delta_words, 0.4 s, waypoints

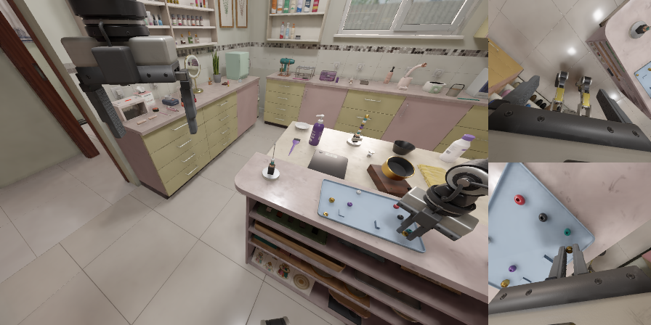R 442 426 221, 0 100 0, 51 0 -86, 13. L -148 128 249, 0 100 0, 99 0 11, 110. Base. Camera 1193, 0 64 77, 100 0 0

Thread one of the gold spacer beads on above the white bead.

R left 58 up 42 away 44 tipaway 0 close 4 L right 0 B500500500
